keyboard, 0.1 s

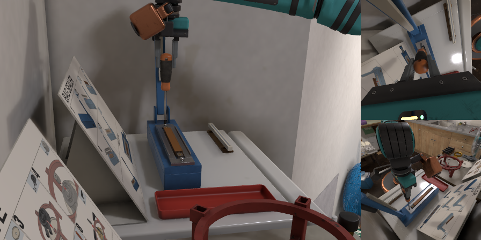R -35 180 1056, -1 100 4, 100 1 4, 31. Camera 429, 1 31 95, 100 -2 0

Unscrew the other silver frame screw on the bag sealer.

> q12 x9
